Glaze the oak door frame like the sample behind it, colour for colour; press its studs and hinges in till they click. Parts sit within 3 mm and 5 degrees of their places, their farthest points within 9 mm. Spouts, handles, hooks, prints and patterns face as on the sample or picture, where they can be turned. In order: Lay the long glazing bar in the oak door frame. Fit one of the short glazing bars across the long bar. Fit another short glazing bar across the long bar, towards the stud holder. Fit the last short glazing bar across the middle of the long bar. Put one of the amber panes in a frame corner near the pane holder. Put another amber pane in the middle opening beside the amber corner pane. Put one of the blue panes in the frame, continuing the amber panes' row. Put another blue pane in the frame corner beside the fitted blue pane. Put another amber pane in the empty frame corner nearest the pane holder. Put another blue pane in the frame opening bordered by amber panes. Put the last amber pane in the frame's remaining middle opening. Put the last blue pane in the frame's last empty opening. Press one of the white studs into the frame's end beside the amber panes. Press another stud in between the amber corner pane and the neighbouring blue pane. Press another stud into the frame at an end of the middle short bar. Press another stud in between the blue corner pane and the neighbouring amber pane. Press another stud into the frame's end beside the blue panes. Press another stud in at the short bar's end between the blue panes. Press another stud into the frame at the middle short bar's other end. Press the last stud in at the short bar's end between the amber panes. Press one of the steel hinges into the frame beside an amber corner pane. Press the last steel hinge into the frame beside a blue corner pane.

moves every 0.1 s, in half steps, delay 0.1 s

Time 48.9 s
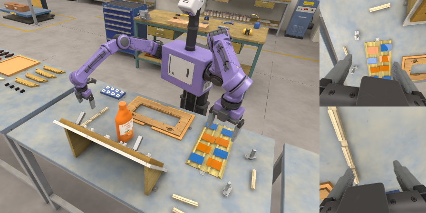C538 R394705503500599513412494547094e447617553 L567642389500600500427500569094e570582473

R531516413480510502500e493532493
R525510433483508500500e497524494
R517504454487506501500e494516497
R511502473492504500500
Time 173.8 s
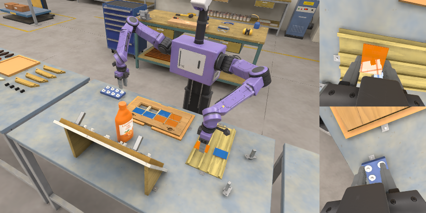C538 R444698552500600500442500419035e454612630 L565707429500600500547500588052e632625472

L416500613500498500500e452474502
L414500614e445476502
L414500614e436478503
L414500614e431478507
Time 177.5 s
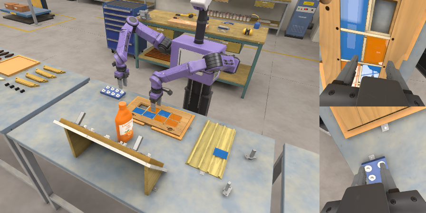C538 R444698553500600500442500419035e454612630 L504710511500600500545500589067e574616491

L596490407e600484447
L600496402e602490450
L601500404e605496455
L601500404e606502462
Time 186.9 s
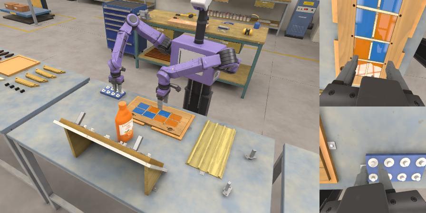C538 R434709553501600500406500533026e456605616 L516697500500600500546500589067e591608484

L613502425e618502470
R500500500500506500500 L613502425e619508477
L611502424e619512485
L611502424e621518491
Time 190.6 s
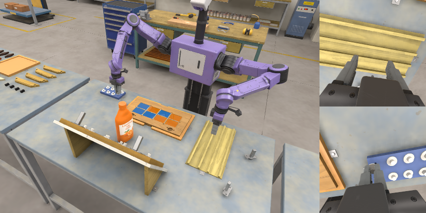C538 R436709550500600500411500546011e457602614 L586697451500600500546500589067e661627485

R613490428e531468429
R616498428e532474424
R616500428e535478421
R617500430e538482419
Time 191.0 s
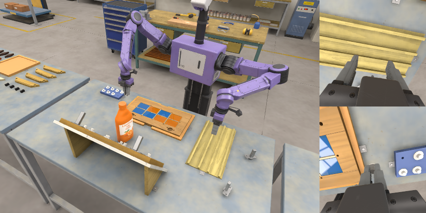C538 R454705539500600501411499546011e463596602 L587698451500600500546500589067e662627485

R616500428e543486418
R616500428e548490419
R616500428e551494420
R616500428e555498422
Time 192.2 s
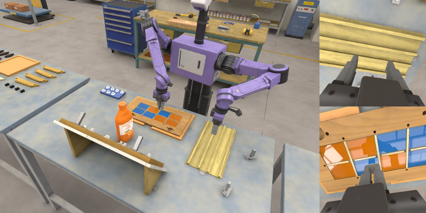C538 R513706502500600501411500546011e492597563 L587698451500600500546500589067e661627485

R614500429e571542445
R609506433e554554447
R597516439e533570450
R566528458e510570459
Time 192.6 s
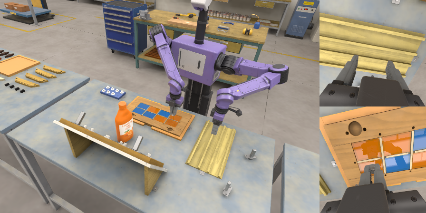C538 R533706490500600501411500546011e504604553 L587698451500600500546500589067e661627485

R534536476e495558472
R509528491e490534485
R500516497e491518494
hold
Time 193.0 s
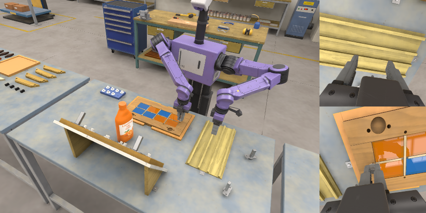C538 R542711485500600501411500546011e505614547 L587698451500600500546500589067e662627485

hold
hold
R498504501
R497506500e492508499
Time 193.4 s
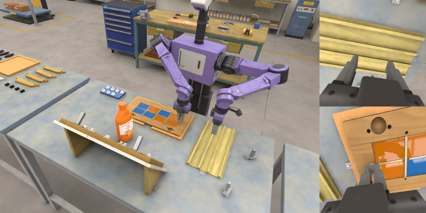C538 R542712485500600500411500546011e504615547 L587698451500600500546500589067e662627485

R498510501e488514496
R498510501e485516496
R500512500e490514497
R500514500
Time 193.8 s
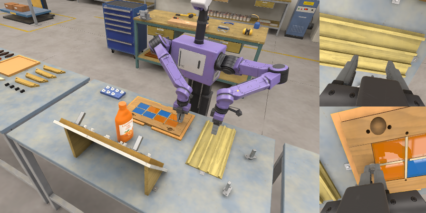C538 R542713485500600500411500546011e503617546 L587698451500600500546500589067e662627485

R500524500
R500534500
R500538500e498524494
R500544500e496532491
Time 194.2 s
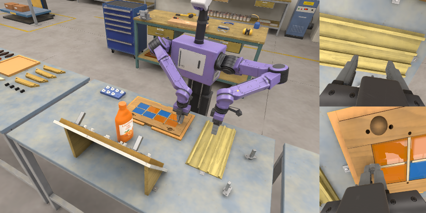C538 R542716485500600500411500546011e502619546 L587697451500600500546500589067e662627485

R500548500e496534491
R500544500503498500500e500526493
R500520500e493512500
R500498500e490502503
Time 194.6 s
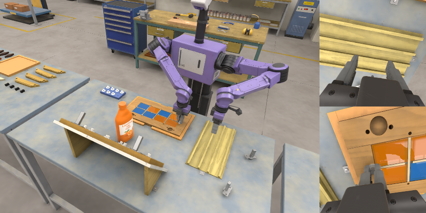C538 R542716485500600499411501546011e502620545 L587697452500600500546500589067e661626485

R500494500
hold
hold
hold
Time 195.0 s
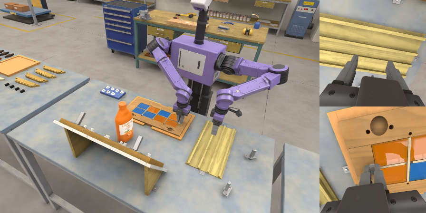C538 R541716484500600500411500546011e500621546 L586698451500600500546500589067e662627485

R501494502
hold
R500496500500500500517
hold
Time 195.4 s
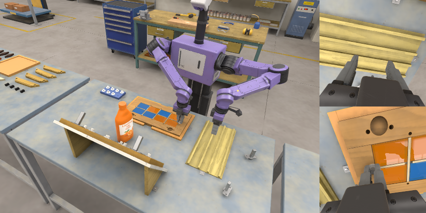C538 R542716484500600500411500545011e500621546 L586698451500600500546500589067e662627485

hold
hold
R498494501
R498480501
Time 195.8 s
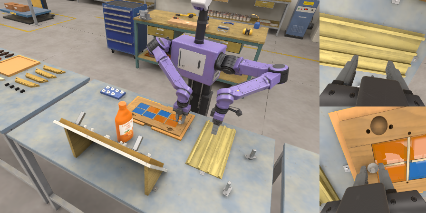C538 R542715485500600500411500545028e500620546 L587697451500600500546500589067e662627485

R488466511
R470458526500500500497
R440462547
R416476564e422456553
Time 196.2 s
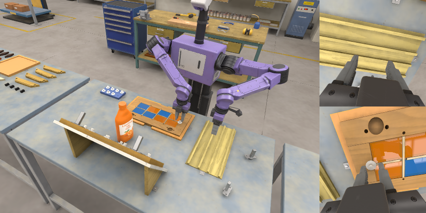C538 R540711486500600499411500545027e498616548 L587698451500600500546500589067e662627485

R398490577e412460562
R391498585e409468569
R389500586e415468577
R390500587e418476582
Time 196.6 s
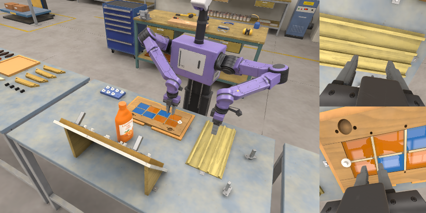C538 R524708498500600499411500545025e485609558 L586698451500600500546500589067e662627485

R390500587e422480587
R389500586e425486592
R389502586e430492596
R389502586e435498602
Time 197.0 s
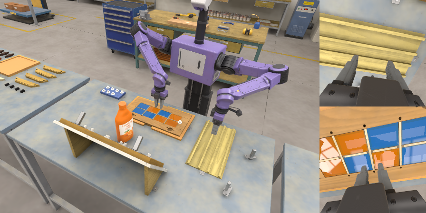C538 R506707512500600499411500545025e471605572 L587698451500600500546500589067e662627485

R389502586e440502606
R390502587e445508612
R389502588e452514615
R387502587e458522620
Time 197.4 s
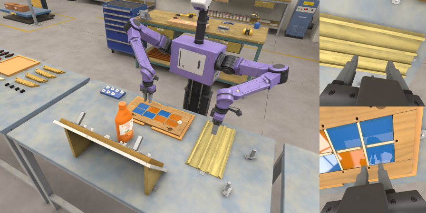C538 R487707526500600499411501545025e460605591 L587698451500600500546500589067e662627485

R387502587e466528622
R387502587e474536623
R389502586e482542620
R387500587e491548622
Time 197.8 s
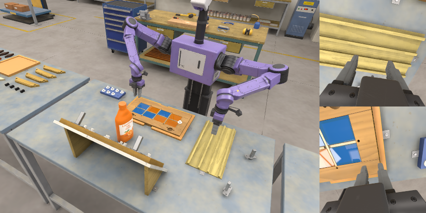C538 R468707541500600499411501545025e453609612 L586698451500600500546500589067e662627485

R387502587e497556617
R387504587e502566611
R402510579e506568591
R423518561
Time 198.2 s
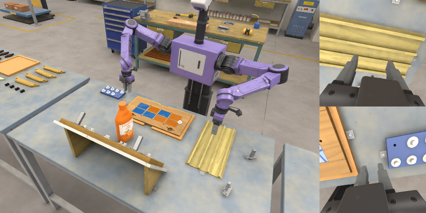C538 R449707555500600499411501545025e452619633 L587698451500600500546500589067e662627485

R453522541
R475516520
hold
hold
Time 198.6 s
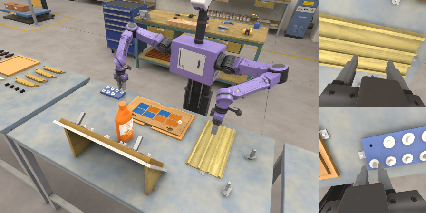C538 R440710563500600499411501545025e453627641 L586698451500600500546500589067e662627485

hold
hold
hold
R498520501
R500536503
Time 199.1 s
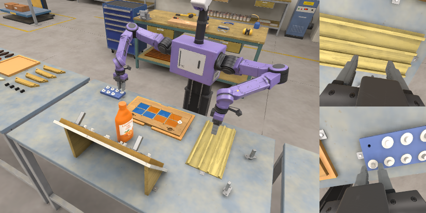C538 R439710563500600500411500545025e453627641 L586698451500600500546500589067e662627485

R500538503
R500524500
R500510500
hold
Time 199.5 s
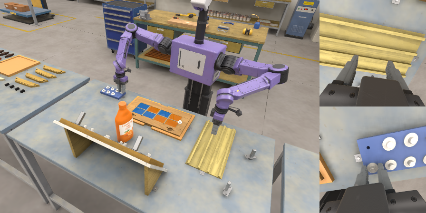C538 R439716564500600500411500545025e452627640 L586698451500600500546500589067e662627485

hold
R500500500
R500500500500500500475
hold
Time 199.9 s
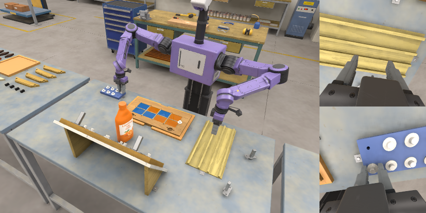C538 R439716564500600500411500545020e452627639 L587698451500600500546500589067e662627485

R500500500
hold
R502494499
R507466495e503498505
R521438488e507484507
R551434469e505462482
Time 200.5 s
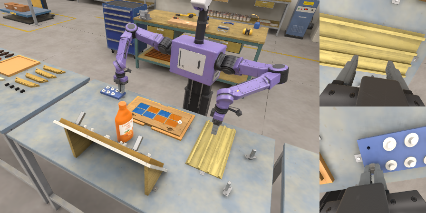C538 R439715563500600500411500546011e452627640 L586698451500600500546500589067e662627485

R583452451e500440451
R607476437e497430423
R617492430e499432405
R620498427e503440393
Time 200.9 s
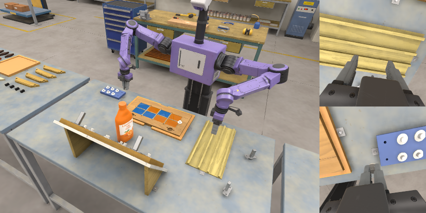C538 R450706557499600500411499546011e453618634 L587697451500600500546500589067e661626485

R620500427e508446387
R620500427e515454382
R623502428e523460381
R623502428e532466379
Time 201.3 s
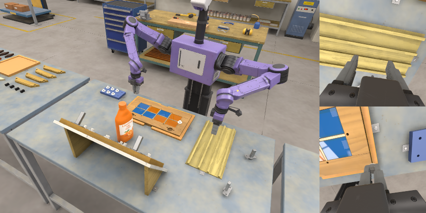C538 R470705544499600501411499546011e454608615 L586698451500600500546500589067e661626485

R623502428e539472379
R621500429e546478384
R620500427e554486386
R620500427e561492388
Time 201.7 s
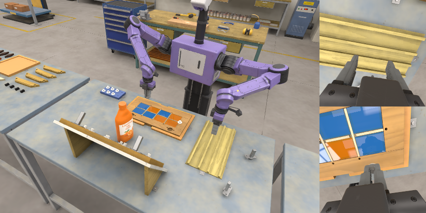C538 R491706532499600501411499545011e461602594 L587698451500600500546500589067e661626485

R620500427e567496394
R620500427e571502399
R620502427e575508405
R615508431e575516413
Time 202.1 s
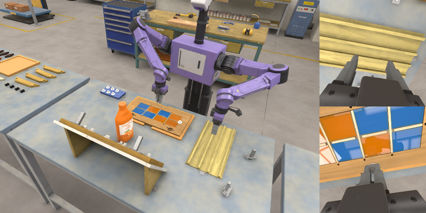C538 R511706520499600501411499545011e472601575 L587698451500600500546500589067e661627485

R603516437e571524423
R572528456
R539536475
R513530491
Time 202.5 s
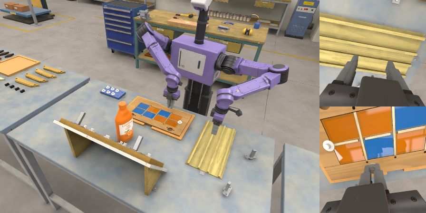C538 R528708510499600501411499545011e484604561 L587698451500600500546500589067e662627485

hold
hold
R500500500
hold
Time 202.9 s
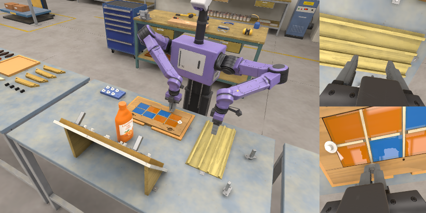C538 R530712509500600500411500545011e486606559 L586698451500600500546500589067e662627485

hold
R499504498
R499506498
R499510498
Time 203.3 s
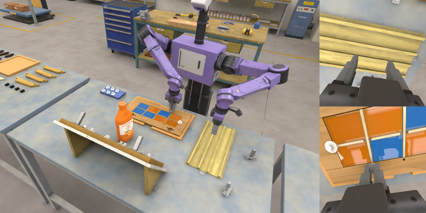C538 R530712508500600500411500545011e486606559 L587698451500600500546500589067e662627485

R500510500
R500512500
R500514500
R500522500
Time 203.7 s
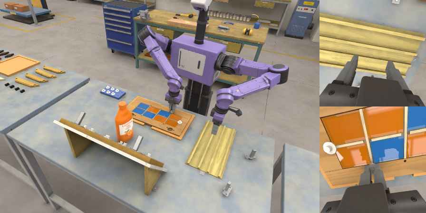C538 R530714508500600500411500545011e486607558 L587698451500600500546500589067e662627485

R500532500
R500536500
R500542500e501526484
R500544500
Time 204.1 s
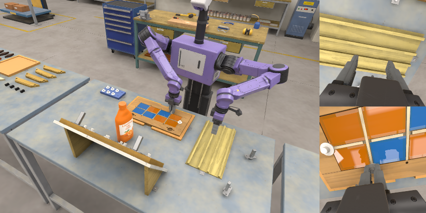C538 R530716508500600499411500545011e487608557 L587697452500600500546500589067e662627485

R500540500
R497504492500500500500
hold
R497504492500500500500 L498502494
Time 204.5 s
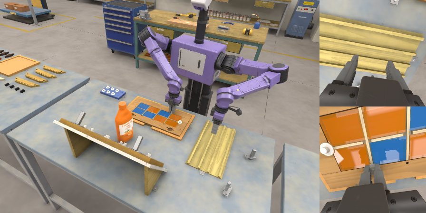C538 R530716508499600499411500546011e486609557 L587697452500600500546500589067e661627485

hold
hold
R499500496
R499496496
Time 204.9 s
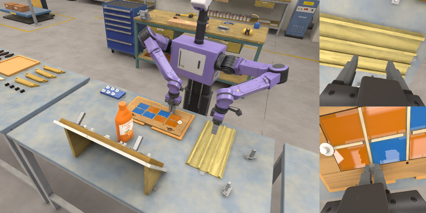C538 R530716508500600499411500546011e487609557 L587697451500600500546500589067e662627485

hold
hold
hold
R499496496498500501517
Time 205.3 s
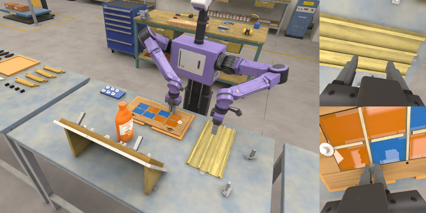C538 R530716508500600499411500546011e487608557 L587698451500600500546500589067e662627485

hold
R499496496500500500500
hold
R500492500
